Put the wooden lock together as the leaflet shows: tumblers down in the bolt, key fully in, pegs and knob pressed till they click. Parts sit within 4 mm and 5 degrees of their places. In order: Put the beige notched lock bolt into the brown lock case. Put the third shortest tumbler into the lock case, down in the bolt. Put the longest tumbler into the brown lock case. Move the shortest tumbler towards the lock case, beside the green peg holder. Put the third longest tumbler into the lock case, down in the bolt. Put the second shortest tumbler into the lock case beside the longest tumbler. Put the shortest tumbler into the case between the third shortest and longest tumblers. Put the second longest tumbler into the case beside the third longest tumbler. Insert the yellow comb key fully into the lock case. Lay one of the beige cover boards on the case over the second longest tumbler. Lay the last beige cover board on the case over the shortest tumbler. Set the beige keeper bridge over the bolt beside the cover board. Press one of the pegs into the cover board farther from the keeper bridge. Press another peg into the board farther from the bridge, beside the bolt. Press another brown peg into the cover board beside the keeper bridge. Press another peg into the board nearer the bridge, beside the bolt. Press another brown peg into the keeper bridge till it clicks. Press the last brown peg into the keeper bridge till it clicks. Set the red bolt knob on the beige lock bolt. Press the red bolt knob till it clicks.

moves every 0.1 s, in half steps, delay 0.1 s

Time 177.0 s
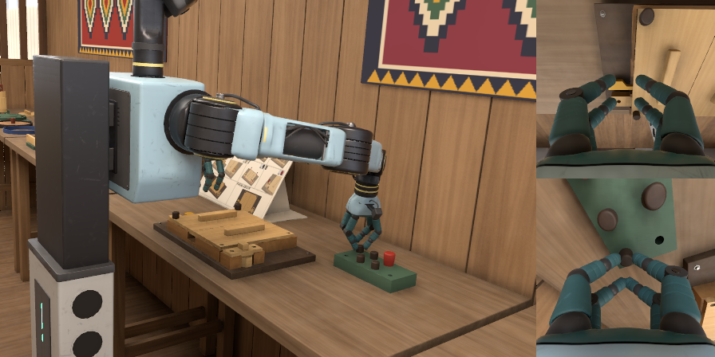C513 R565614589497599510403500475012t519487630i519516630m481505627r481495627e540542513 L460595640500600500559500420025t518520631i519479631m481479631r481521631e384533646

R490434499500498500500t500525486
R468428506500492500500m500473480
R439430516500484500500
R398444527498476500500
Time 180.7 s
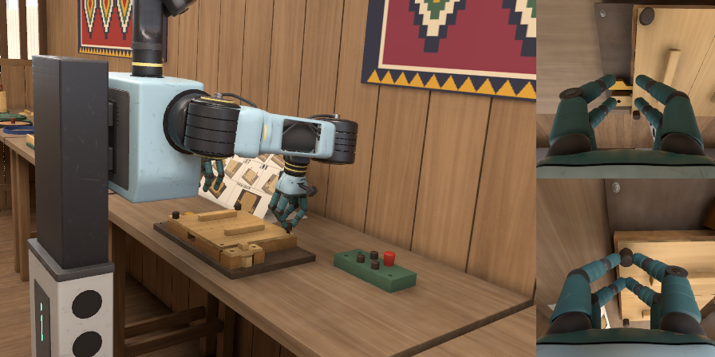C513 R518607603489599508420496440012t519487630i519515630m481505627r481495627e535540524 L460594640500600500559500420025t518520631i519479631m481479631r481521631e384533646

R500530500
hold
R498520498t500526485i500461474r500528479
R498512500
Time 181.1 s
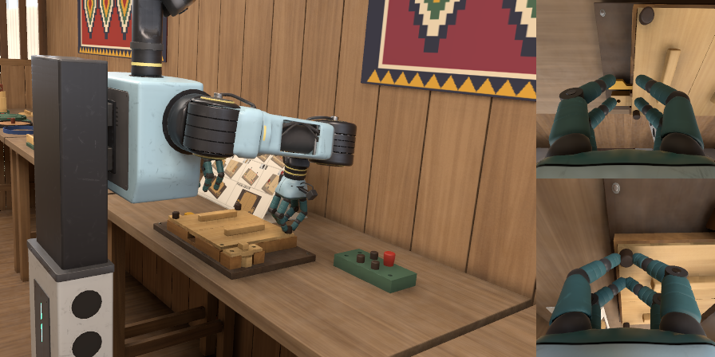C513 R518609603490599507420496440012t519487630i519515630m481505627r481495627e534541524 L460594640500600500559500420025t518520631i519479631m481479631r481521631e384533646

R498506500
R498504498t500526485i500460473m500471478r500529478
R498504498t500527485i500459472m500470477
hold
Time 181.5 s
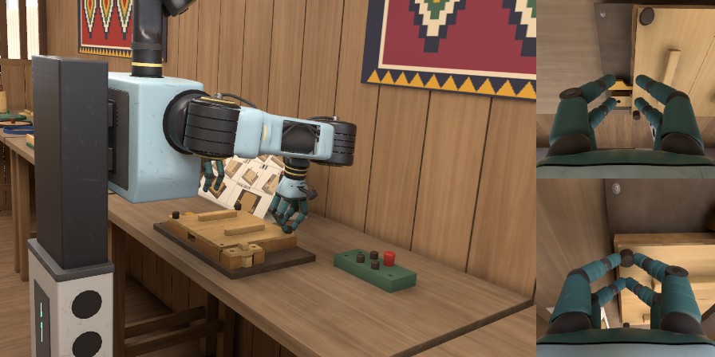C513 R518609603490599507420496440012t519488629i519516630m481505627r481495627e534541524 L460595640500600500559500420025t518520631i519479631m481479631r481521631e384533646

hold
Rt500514493i500476489m500483490r500517490
R498506500t500500499i500501500m500501500r500501500
Rt500498500i500502500m500502500r500498500
Rt500496500i500504500m500504500r500496500
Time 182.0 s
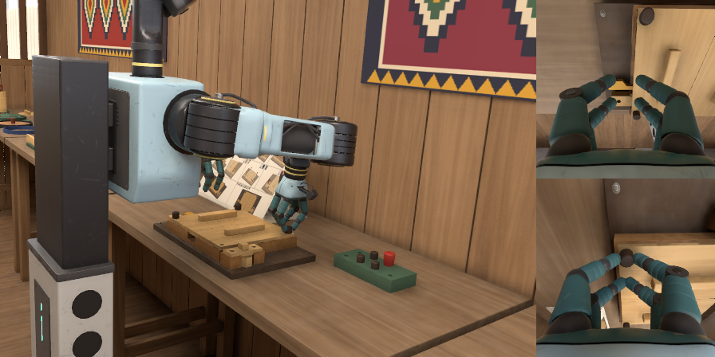C513 R518609603490599507420496440015t519486629i519517631m481506628r481494628e535541524 L460595640500600500559500420025t518520631i519479631m481479631r481521631e384533646

Rt500492501i500507500m500511501r500489501
R498500496t500489501i500508500m500513502r500487502
Rt500493502i500506501m500513503r500487503
R498496496t500497501i500501500m500509502
